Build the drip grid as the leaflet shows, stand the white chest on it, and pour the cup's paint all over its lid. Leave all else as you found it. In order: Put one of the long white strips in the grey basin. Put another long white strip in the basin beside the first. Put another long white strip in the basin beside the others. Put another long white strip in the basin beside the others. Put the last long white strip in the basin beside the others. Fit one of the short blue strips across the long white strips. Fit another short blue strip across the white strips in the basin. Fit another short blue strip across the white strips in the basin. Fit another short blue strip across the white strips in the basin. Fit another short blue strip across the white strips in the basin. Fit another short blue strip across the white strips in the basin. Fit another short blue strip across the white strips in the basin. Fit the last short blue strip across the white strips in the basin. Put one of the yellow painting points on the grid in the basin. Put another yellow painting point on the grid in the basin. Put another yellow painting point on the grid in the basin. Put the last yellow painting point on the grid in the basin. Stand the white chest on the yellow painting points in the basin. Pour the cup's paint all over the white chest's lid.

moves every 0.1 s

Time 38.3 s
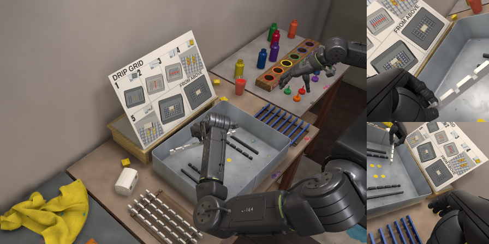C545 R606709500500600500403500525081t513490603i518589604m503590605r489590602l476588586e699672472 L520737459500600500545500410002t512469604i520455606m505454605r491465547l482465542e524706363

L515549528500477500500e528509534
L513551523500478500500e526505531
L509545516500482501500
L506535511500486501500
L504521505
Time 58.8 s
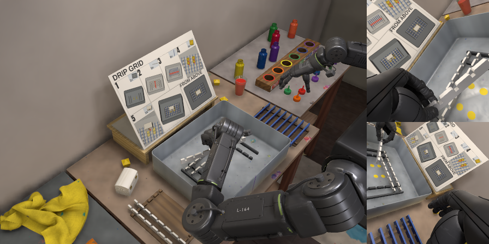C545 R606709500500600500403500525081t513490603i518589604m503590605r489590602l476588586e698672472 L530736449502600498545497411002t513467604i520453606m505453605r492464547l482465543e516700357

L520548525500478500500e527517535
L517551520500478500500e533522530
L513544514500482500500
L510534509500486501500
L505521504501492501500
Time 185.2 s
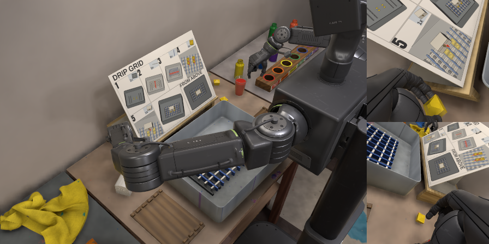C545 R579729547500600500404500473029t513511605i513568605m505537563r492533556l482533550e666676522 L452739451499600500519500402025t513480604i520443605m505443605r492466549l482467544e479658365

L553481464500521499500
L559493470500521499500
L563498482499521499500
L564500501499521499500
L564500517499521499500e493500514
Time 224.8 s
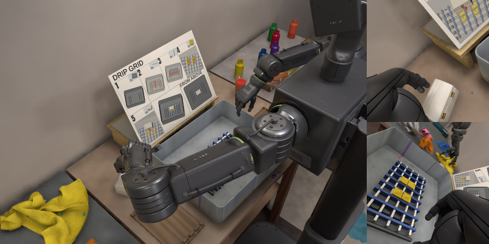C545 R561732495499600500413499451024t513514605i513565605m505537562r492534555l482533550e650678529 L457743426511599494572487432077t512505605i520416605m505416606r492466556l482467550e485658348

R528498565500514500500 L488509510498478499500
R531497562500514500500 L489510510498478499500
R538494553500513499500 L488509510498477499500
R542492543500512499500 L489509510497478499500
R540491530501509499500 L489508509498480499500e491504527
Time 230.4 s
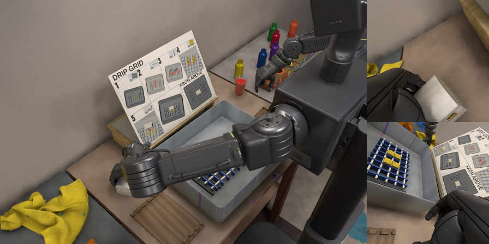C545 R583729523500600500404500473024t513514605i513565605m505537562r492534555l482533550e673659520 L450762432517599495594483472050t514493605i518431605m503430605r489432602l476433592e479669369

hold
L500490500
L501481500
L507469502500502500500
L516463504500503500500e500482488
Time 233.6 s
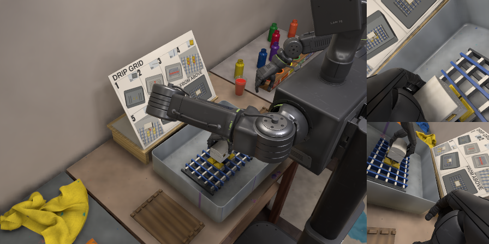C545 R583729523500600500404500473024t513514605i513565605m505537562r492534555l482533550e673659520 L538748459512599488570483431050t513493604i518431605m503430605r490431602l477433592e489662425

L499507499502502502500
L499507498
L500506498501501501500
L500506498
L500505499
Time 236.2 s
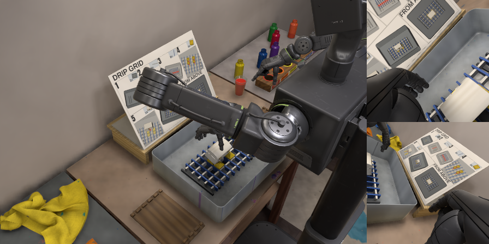C545 R583721527479597491402479505053t513494605i513584605m505537562r492534555l482533550e680652515 L524733453507599491562488423079t513507604i518416605m503415605r490417602l477417588e483642414

R501510508494519512500 L439496475502510501500e476508399
R502510508494518511500 L440499476503510502500m500501500e487514400
R503510508494517511500 L443500478503509502500t500499500e497517407
R503508507494516509500 L449500480502508502500e504516421
R503507506495514508500e503507498 L457500483502506502500e509515439
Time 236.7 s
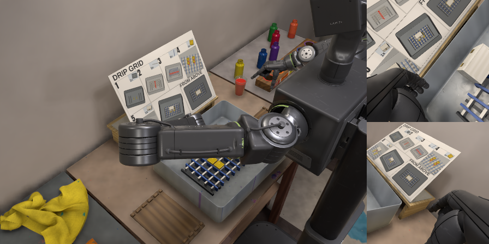C545 R583725530462592490411467530053t513494605i513584605m505537562r492534555l482533550e681653513 L502732445505600494552492415077t513505604i518416605m503416605r490416602l477416588e477646373

R503507505496512507500 L462499485502506502500e510512452
R502507505496511507500 L463500485502506501500e512511458
R502508506495513509500 L456499481502508501500e515512456
R502509507494516510500 L450498474502510501500e520514452
R502510507493518511500 L453496462503511502500e528516445
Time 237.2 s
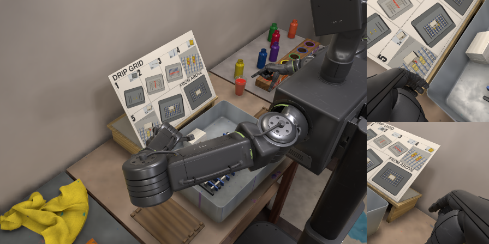C545 R583728533448585493425459551053t513494605i513584605m505537562r492534555l482533550e681655514 L481732437503600496541495409076t513505604i518416605m503416605r490416602l477416588e483651353

R503511507493519512500e494511505 L463495451503511502500e536517442
R503510507493519512500e495514504 L480492445503510503500e543516440
R503510508494519512500 L494491444502509502500e545513446
R502511508493519512500 L502492452501507502500
R503514508492520512500 L503494464501506501500
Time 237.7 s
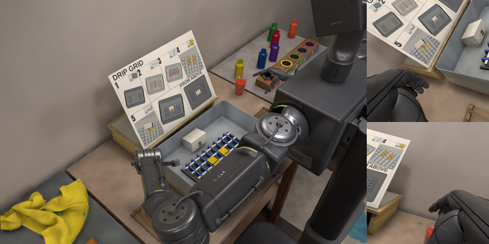C545 R583732537433574501451454574053t513494605i513584605m505537562r492534555l482533550e678659517 L474729415500600500529500404076t513505604i518416605m503416605r490416602l477416588e500658328

R502513508492519511500e480511513 L503497481
R501512508493519511500e483515510 L501499492
R501512507493520511500
R502512506493520512500
R502511506493519512500 L501499499
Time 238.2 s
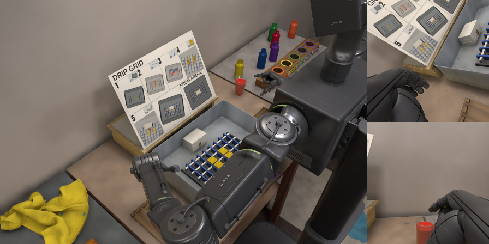C545 R583737541423562515482457588053t513494605i513584605m505537562r492534555l482533550e670665522 L474729412500600500527500404076t513505604i518416605m503416605r490416602l477416588e505659324

R501511507493519512500
R501510507493519512500e484520505
R500510507493519511500e484522503
R501511506493519511500e487524500
R501511506493519511500e489525498
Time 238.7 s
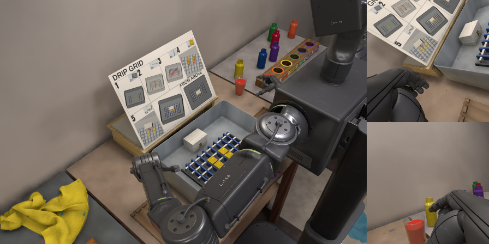C545 R583741545420551531514466593053t513494605i513584605m505537562r492534555l482533550e663673524 L474728412500600500527500404076t513505604i518416605m503416605r490416602l477416588e505659324

R501511506493519512500e492527495
R500509506493519512500e496528491
R499508505493519512500e502534483
R498507505493520512500e507539476
R496510509493520512500e504542473
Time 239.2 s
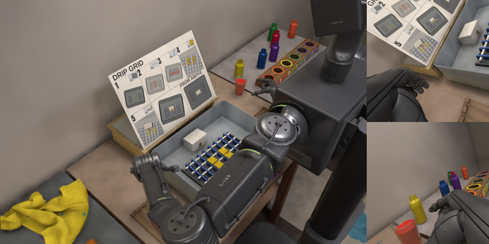C545 R582745548423541548545481587053t513494605i513584605m505537562r492534555l482533550e662686519 L474729412500600500527500404076t513505604i518416605m503416605r490416602l477416588e505659324

R493512514493520512500e496541475
R488513517493519511500e488539478
R486511516494517510500e484536480
R486508513495514509500e484530483
R490505509497510507500e487522487
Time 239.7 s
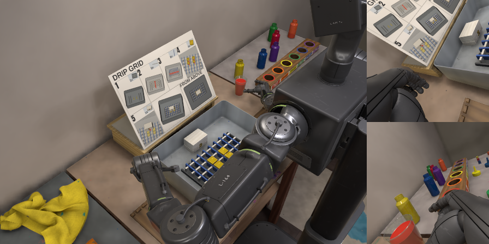C545 R578750555431535564567497574053t513494605i513584605m505537562r492534555l482533550e658702510 L474729412500600500527500404076t513505604i518416605m503416605r490416602l477416588e505659324

R494502505498506504500
hold
hold
hold
hold
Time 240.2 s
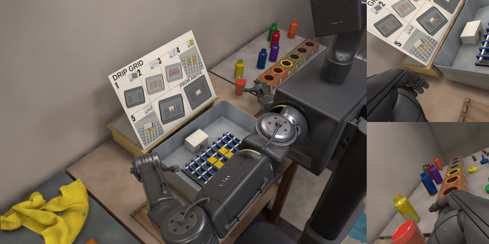C545 R577750556433534566570500572053t513494605i513584605m505537562r492534555l482533550e656706508 L474729412500600500527500404076t513505604i518416605m503416605r490416602l477416588e505659324

hold
hold
hold
hold
Rt500499500i501501500m500500507r500499503
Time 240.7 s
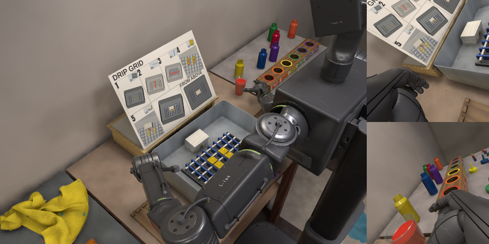C545 R576750556433534566570500572053t513494605i513584605m505537562r492534555l482533550e656706508 L474729412500600500527500404076t513505604i518416605m503416605r490416602l477416588e505659324

Rt500497499i503503499m499508524r500498515l501497508
Rt500496499i504504499m498531540r498516539l500505528
Rt500496499i504504499m498550535r497541545l496529540
Rm499540520r497552532l493555528
Rm500525504r499544510l494547512
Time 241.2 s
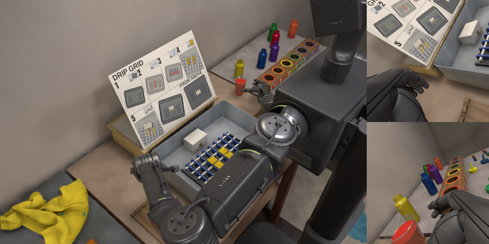C545 R576750556433534566570500572081t513490603i517588605m503581606r489574604l478568592e656706508 L474729412500600500527500404076t513505604i518416605m503416605r490416602l477416588e505659324

Rm501512500l498528497
Rr501510498l500511495
Rl500506497 B497500500
Rl500503499 B486500500
Rr500501500l500501500 B471499500
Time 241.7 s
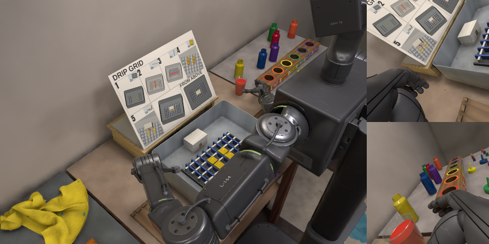C545 R578751554433535566570500572081t513490603i518589604m504590606r490589602l476587586e657706507 L476729410501600500527500404076t513505604i518416605m503416605r490416602l477416588e506659323

Rl500501500 B460499499
B460499499
B470499500
B486499500
hold
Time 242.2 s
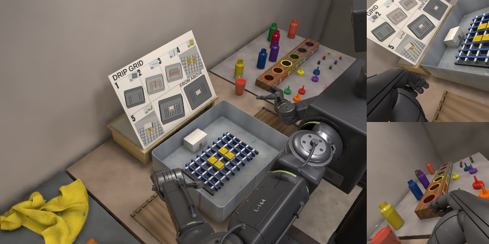C545 R591749542432533566570500572081t513490603i518589604m504590606r490590602l476588586e669706496 L489728398499600501527501404076t513505604i518416605m503416605r490416602l477416588e518659312

hold
hold
hold
hold
hold
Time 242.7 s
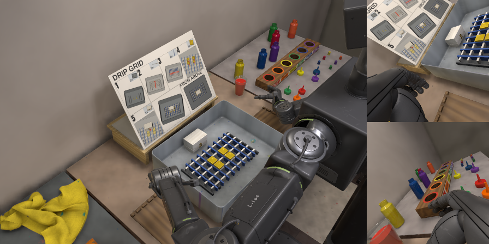C545 R590750544433534566570500571081t513490603i518589604m504590606r490590602l476588585e669706496 L487728400500600500527500404076t513505604i518416605m503416605r490416602l477416588e518659312

hold
hold
hold
hold
hold
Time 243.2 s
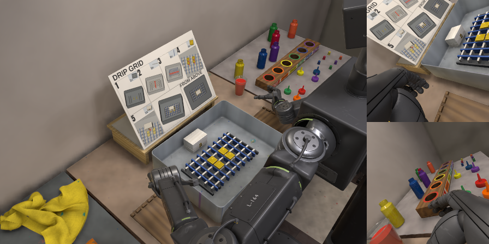C545 R590750544433534566570500571081t513490603i518589604m504590606r490590602l476588585e669706496 L487729400500600500527500404076t513505604i518416605m503416605r490416602l477416588e518659313

hold
Lt500501500i499498499
Lt500508498i500491496m500494498r500498499
Lt498517493i500481491m500485494r500490496l499495497
Lt499522488i500480489m500479490r500484493l499488492
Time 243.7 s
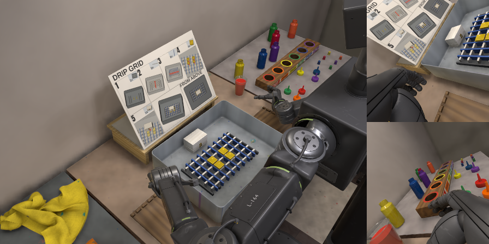C545 R590750544433534566570500571081t513490603i518589604m504590606r490590602l476588585e669706496 L487729400500600500527500404081t512516601i518404600m503407602r490411600l476415587e517659313

Lt500519486i500482488m500480488r500477487l498482486
Lt500512490m500486490l498482484
Lt501506494r500488492
hold
Lt501500500i500501501m501500500r500500501l500500499
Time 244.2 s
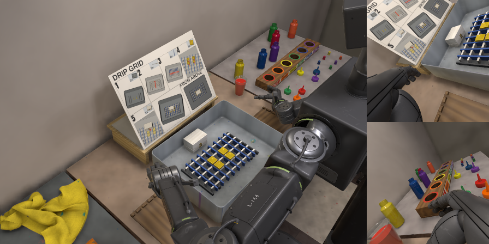C545 R590750544433534566570500571081t513490603i518589604m504590606r490590602l476588585e669706496 L487729400500600500527500404081t513531589i518390590m503390591r490389588l474396571e518659313

L504499507500503501500t500495504i500506504m500505504r500505504l501504505
L509499519501507502500r500506504
L515498534502513504500i500505504m500504504r500506504l501504504
L520497547502517506500t500498502i500503503m500504504r500505503
L524497555502520507500i500503503m500504504r500503503
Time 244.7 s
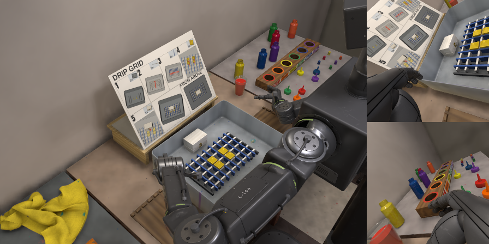C545 R590750544433534566570500571081t513490603i518589604m504590606r490590602l476588585e669706496 L492728412495600502512503401081t513526594i518397595m503396596r490397594l476401577e511657319

L527497559503522507500t500498502
L528497560503523507500t500497502m500502501
L527497560503523508500t500499500i500502501m500502500
L527497560503523508500t500495503i500504502m500502501
L527496560504523507500t500499500i500501500m500501500
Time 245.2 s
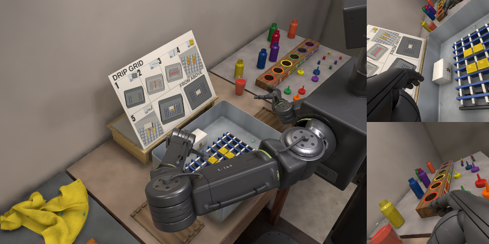C545 R590750544433534566570500571081t513490603i518589604m504590606r490590602l476588585e669706496 L503727438486599509478505403081t513523596i518401598m503399598r490398595l476401577e495655342

L525499556504523507500t500495503i500502501m500501501
L523502551504522507500t500492504i500504502m500502501
L521511548503522508500t500490505i500506503m500503501
L521522549503522507500
L521533548503521507500t500507496i500495497m500497498e498509568
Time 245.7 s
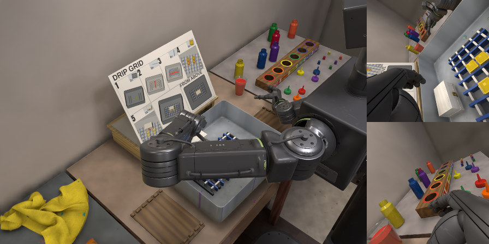C545 R590750544433534566570500571081t513490603i518589604m504590606r490590602l476588585e669706496 L511730459481597518449506414081t513513601i518406600m503402599r490398595l476401577e489656368

L519540544503521507500
L515538535503518507500m500496499
L511531526503515505500e507510542
L507521516502510504500i500499500
hold
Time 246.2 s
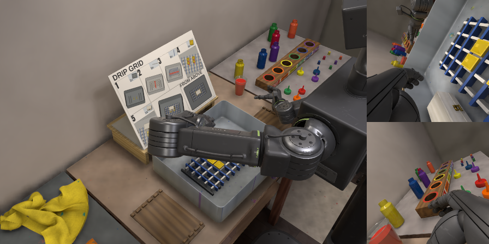C545 R590751544433534566570500571081t513490603i518589604m504590606r490590602l476588585e669706496 L518745474479594526428503431081t513522596i518399597m503398598r490398595l476401577e492660390

hold
hold
hold
L499505501500500499500e501505501
L497511504500500497500t500498502i500503502m500504502r500503502l500501502e502514501
L496516505499500497500t500497502i500502501m500502500l500503503e504525502
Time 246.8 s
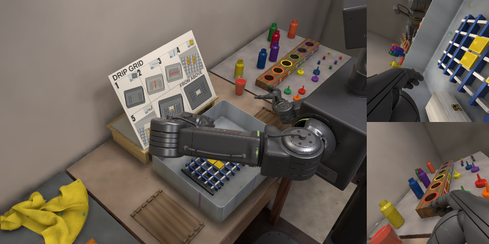C545 R590750544433534566570500571081t513490603i518589604m504590606r490590602l476588585e669706496 L518747475479594527428503431081t512523596i518399597m503398598r490398595l476401577e492662392

L495518506499500497500t500494503i500504502m500503501e505529501
L495518505t500498501i500502501m500501501e505526500
L496518504t500498501i500502501m500501501e505522501
L497516503t500494503i500504502m500502501l500499499e505519502
L498514503t500501500i500499500m501500500e505517502
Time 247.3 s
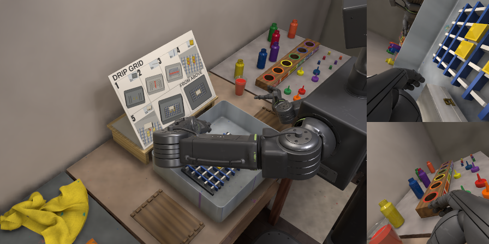C545 R590751544433534566570500571081t513490603i518589604m504590606r490590602l476588585e669706496 L515755478482595525428505431081t512517599i518403599m503401600r490401597l476405581e494672392

L499510501m500500501e504512502
L500505500i500498499m500499500l500498498e502507501
Le501502501
Lt500498501i500504502m500504502r500504502l500507505
Lt500492504i500509505m500509505r500509505l500512508
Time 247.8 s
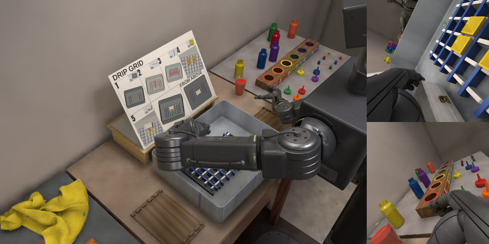C545 R590750544433534566570500571081t513490603i518589604m504590606r490590602l476588585e669705496 L515758479482595526428505431081t512519599i518403599m504402600r490401597l477407582e495675392

Lt500488506i500511506m500512505r500513505l500513508
Li500511504m500512503r500512503
Lt500497501i500499499m500512501r500511501
Lt501497501i500502501m500500501r500503500l499498499
Lt500490503i500503502m500499501
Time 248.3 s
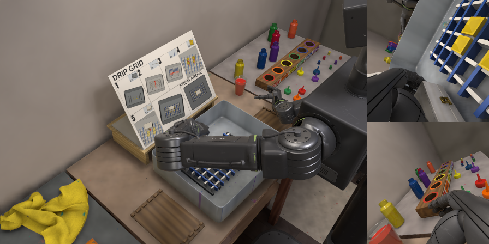C545 R590750544433534566570500571081t513490603i518589604m504590606r490590602l476588585e669705496 L515758478482595526428505431081t513513602i518409603m503415605r490416602l477419590e495675392

Lt500484504i500508503m500500501r500501500
Lt499483504i500510503m500503500r500502501
Lr500503501
Lr500504501l500498499
Lr500503501
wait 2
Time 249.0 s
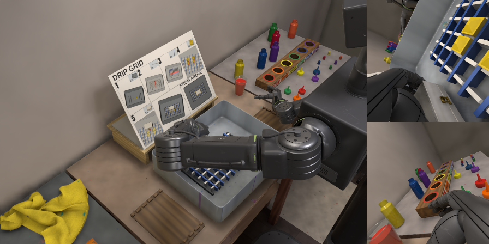C545 R590750544433534566570500571081t513490603i518589604m504590606r490590602l476588585e669705496 L515758478482595526428505431081t512511603i518410604m503414606r490415602l477418589e495675392

L501494499
L503487498
L504481496
L505479495t500489502i499506502m500505500
L504478495e495480498
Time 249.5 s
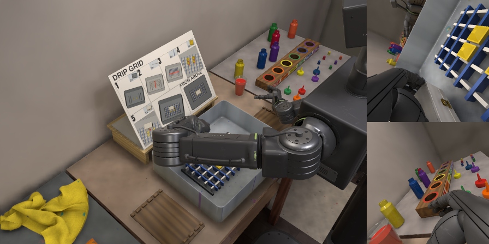C545 R590750544433534566570500571081t513490603i518589604m504590606r490590602l476588585e669705496 L516752477482595526428505431081t513508604i518411604m503414606r489414602l477418589e494670392

L504480496e496482499
L503486497e498489501
Le499495500
hold
hold
Lt498490502i500506502m500504501
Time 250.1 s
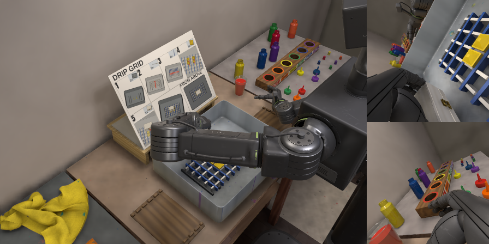C545 R590750544433534566570500571081t513490603i518589604m504590606r490590602l476588585e669706496 L517748477482595526428505431081t513508604i517411604m503414605r489414602l477418589e492665391

R500498499t500502501i500497501m500497500r500497500l500498501
R500491498499497502500t500503501i500498501m500499500r500496500l500497502e506497499 L501494498501500498500
R499482498498494504500t500508502i500496501m500497500e514493498 L501487498503500496500
R499470497497489507500t500501500i500499500m500501500e523486498 L502478496505499493500
R498460496497486509500t500505501i500498501m500499500e529480499 L503471495506498491500
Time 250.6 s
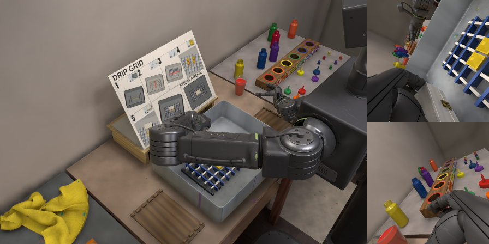C545 R589746544428533561566504575078t513495605i518585606m504588606r490586602l476585587e673703496 L517744477485595528428509431081t511508604i517411604m503415606r489414602l477418589e492665388

R497452495497483511500t500498500i500501500m500498500e531472503 L504465495507498489500
R495449493496482512500 L504460495508498488500
R491449489496481512500 L506459496509498487500
R488453486496481512500 L508460498509498487500
R487462485496481513500 L508468499510498486500
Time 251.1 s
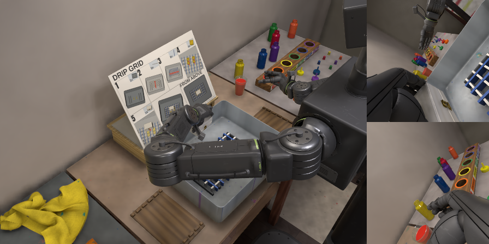C545 R586725540410522538542518589080t513493604i518586605m504586606r490586602l476585587e684689499 L519728475501592538434529431081t511508604i517411604m503415606r489414602l477418589e491668376

R488472486495481513500 L507477499510497485500
R488480486495481513500 L506483499511497484500
R487484485495481512500 L505486499511497483500
R486485483496481512500 L506486500511497483500
R484486482496481512500 L506486501511497483500
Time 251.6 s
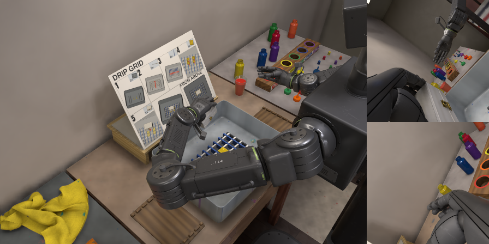C545 R579715533401506510512530595080t513493604i518586605m504586606r490586602l476585587e688679502 L523719476520583552446554435081t511508604i517411604m503415606r489414602l477418589e494679367

R483487481495481512500 L507486501511497483500
R482488480495481512500 L508486501512497484500
R482488479495481512500 L509486501512497484500e520537493
R481487479496481513500 L509486502512497484500t501490502i500505501e523539495
R481487479496481513500e495531486 L509486502511497483500e526540497
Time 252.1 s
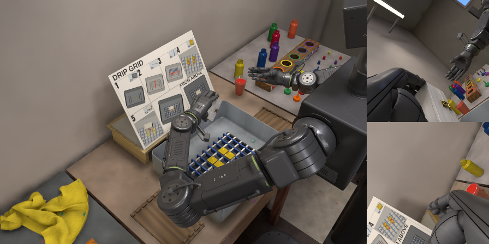C545 R571709524402487483479536591080t513493604i518586605m504586606r490586602l476585587e688684499 L526713477536567565465575444081t511508604i517411604m503415606r489414602l477418589e501694363

R481488479496481512500e491533486 L509486502511497483500e528539499
R481489480495482511500 L510486502511497483500e531538501
R480489480495482511500 L510486502511497483500e533537503
R481490481495481512500 L509486502511497484500e535536505
R482491481496480512500 L509486502511497484500e538534507
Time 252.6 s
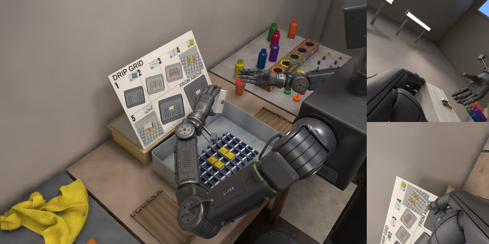C545 R563704515414469459450535579080t513493604i518586605m504586606r490586602l476585587e681690501 L530706479547545576488589455081t513508604i517412604m503415606r489414602l477418589e514709363

R481492478496480512500 L510486503511497484500t498491502m500505500r501504501e540533509
R477492474496481512500 L510486502511497483500e542531511
R472495469495482511500 L510487502511497484500e542528513
R469498467496483510500 L508488501510497486500e540523513
R472500470497486508500 L507490501508498489500e535518513
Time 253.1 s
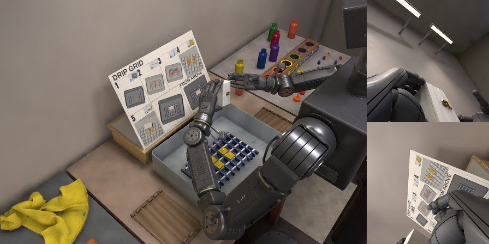C545 R554701505433453442427529561080t513493604i518586605m504586606r490586602l476585587e668692508 L534700480551523583509594468081t512509603i517412604m503415606r490415603l477418589e531722367

R479501477498489506500 L506492501506498491500e529513511
R488501486499494504500 L504494500504499494500
R495500493
hold
Li501502501m500504501r500503500
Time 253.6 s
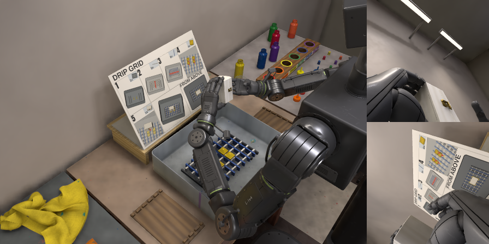C545 R547701498444447436418524551080t513493604i518586605m504586606r490586602l476585587e660695509 L536697481551512585519595475081t512509603i517412604m503415606r490415603l477418589e538725370

L501500499
R500499498
R496495495499501500500 Lr500504501
R491491490499502500500t500503500i500499500m500498500r500497500l500498501 Li500504501
R487489486499503500500i500497500m500496500 Lt500491502
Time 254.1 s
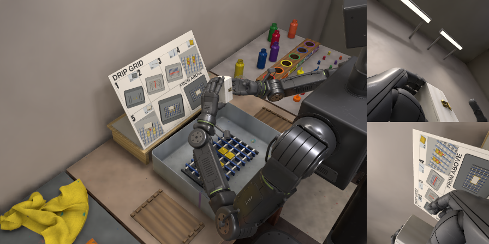C545 R546700497444446437418525552079t513494604i518585606m504585606r490586602l476585588e660696508 L536697481551512585519595475081t511508604i518412604m503415606r489414602l477418589e539725370

R485490485i500497500r500497500 Lm501505500
R485492484t500504501i500499500m500499500 Li499503501
R486494485t499500500i500499500m499500500 L500499499
R486495485t500499500
R488496487t500499500
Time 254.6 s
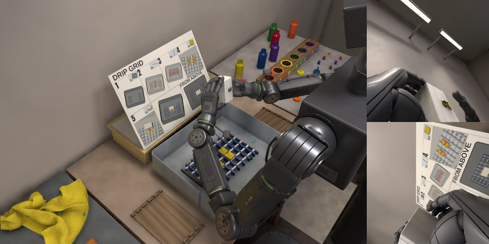C545 R539697491443446438419525553072t512497605i517582606m503583606r490583602l476583588e656701506 L536697481551512585519595475081t512508604i517412604m503415606r489414603l477418589e539725370

R491497490t500499500
hold
hold
Rt500501500i500498500m500498500r500497500
Rt500504500i500496500m500496500r500495500l500498501
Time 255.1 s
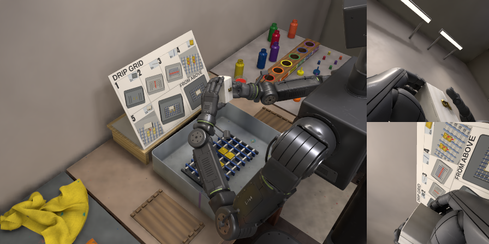C545 R537696489443446438419525553073t512496605i517581606m503582606r490582602l476583588e653703505 L536697481551512585519595475081t512508604i517412604m503415606r489414603l477418589e539725370

hold
Rt500503500i500497500m500496500r500495500
Rt500503500i500497500m500496500r500495500l501497501
Rt500503500i500497500m500495500r500495500
Rt500503500i500497500m500495500r500495500
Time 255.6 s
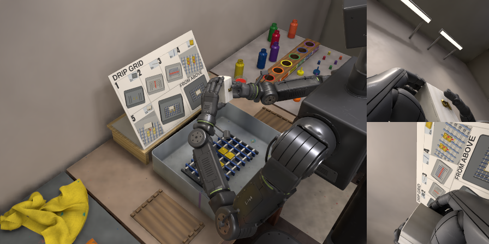C545 R537696489443446438419525553060t513502605i517575606m503575606r490574602l477579590e654703505 L536697481551512585519595475081t512508604i517412604m503415606r489414603l477418589e539725370

Rt500503500i500497500m500495500r500495500l500495502
Rt500503500i500497500m500495500r500495500l500490502
Rt500503500i500496500m500495500r500495500
Rt500503500m500500499r500501500
Rt500503500i500496500l500497500
Rt500503500i500496500m500501500l500497500
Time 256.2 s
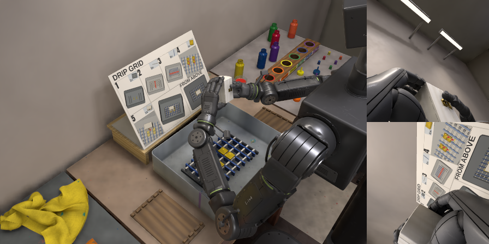C545 R537696489442446438419525553052t513507605i517571606m503572605r490571602l477568592e653703505 L536697481551512585519595475081t513508604i517412604m504415606r489415603l477418589e539725370

Rt500503500i500501500l500497500
Rt500501500i501500500l500501500 Lt497491502i500502501m500504501r501503501
Rt500507500i500497500m500498500r500499500l500501500
Rt501513499i500492499m500496499r500498500
Rt501514499i499491499m500495499 Lt498487503i500507503m500508500r501503500l500502501
Rt501514498i500490499m500494499r500498500
